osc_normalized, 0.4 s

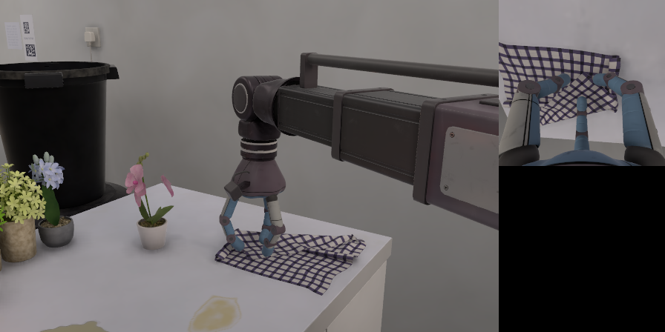R 675 210 1008, -4 3 -100, 92 39 -2, 41, tips 0 -29 146, 25 14 146, -25 14 146. Camera -77 369 1367, 94 -18 -28, -19 -98 0

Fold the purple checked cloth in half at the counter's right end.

[0.000, 0.000, -0.060, 0.000, 0.000, 0.000, 0.42, 0.000, 0.000, 0.000, 0.000, 0.000, 0.000, 0.000, 0.000, 0.000]
